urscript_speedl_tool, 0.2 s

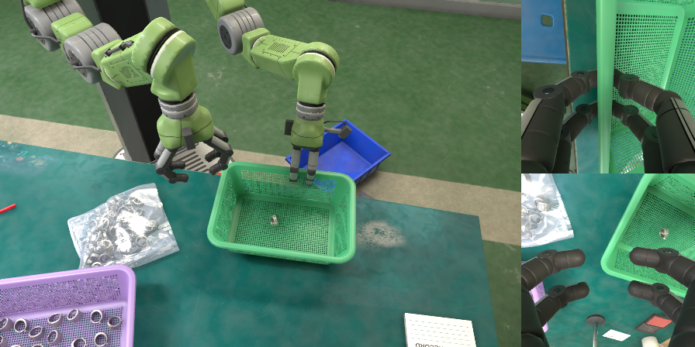R -119 609 460, 8 99 -12, 95 -4 30, 38, tips 18 -27 131, 18 27 131, -18 27 131, -18 -27 130. L 91 736 535, -7 90 -43, -13 -44 -89, 0, tips 18 5 146, 18 -7 146, -18 -7 146, -18 5 145. Camera 807, 0 80 60, 100 0 0

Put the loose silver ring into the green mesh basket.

speedl(in_tool([0.000, 0.000, 0.000, 0.00, 0.00, 0.00]), a=5) # right
rq_move(178) # right
set_thumb([0.000, 0.000, 0.000]) # right
set_index([0.000, 0.000, 0.000]) # right
set_middle([0.000, 0.000, 0.000]) # right
set_ring([0.000, 0.000, 0.000]) # right
speedl(in_tool([0.000, 0.000, 0.000, 0.00, 0.00, 0.00]), a=5) # left
rq_move(255) # left
set_thumb([-0.005, 0.130, 0.085]) # left
set_index([0.000, -0.161, 0.110]) # left
set_middle([0.000, -0.151, 0.096]) # left
set_ring([0.000, 0.159, 0.119]) # left
